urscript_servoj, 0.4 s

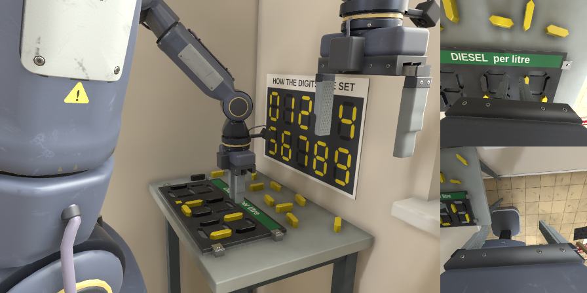R joints -24 14 -5 90 -18 83 22, 423 -170 277, 0 0 -100, 0 -100 0, 110. L joints -11 33 -9 106 -23 43 16, 455 192 50, 2 0 -100, -7 -100 0, 22. Torso joints 535. Base. Camera 102 -439 360, 42 87 -25, 90 -44 0
servoj([-0.4127, 0.2367, -0.0939, 1.5792, -0.3123, 1.4467, 0.3779]) # right
rq_move(0) # right
servoj([-0.1842, 0.5806, -0.1487, 1.8528, -0.4001, 0.7477, 0.2863]) # left
rq_move(204) # left
set_torso([0.535])
set_base([0.000, 0.000, 0.0000])

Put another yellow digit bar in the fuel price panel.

servoj([-0.4133, 0.2348, -0.0936, 1.5809, -0.3121, 1.4473, 0.3784]) # right
servoj([-0.1446, 0.8396, -0.0899, 1.3980, -0.3424, 0.9548, 0.1724]) # left
set_base([0.000, 0.000, -0.0005])
